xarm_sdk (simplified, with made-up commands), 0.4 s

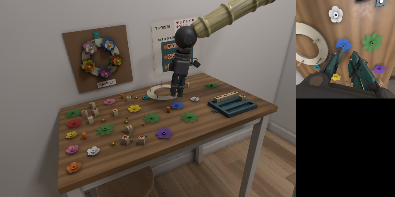R 708 -89 869, 10 15 -98, -82 57 1, 28. Base. Camera 123 391 1235, 77 -44 -46, -53 -84 -9
arm.set_servo_cartesian([707.7, -88.7, 868.6, 179.7, 10.0, -124.8])
arm.set_gripper_position(213)
base.move(0.0, 0.0, 0.0)

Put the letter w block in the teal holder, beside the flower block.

arm.set_servo_cartesian([770.6, 3.5, 870.5, 180.2, 16.2, -138.6])
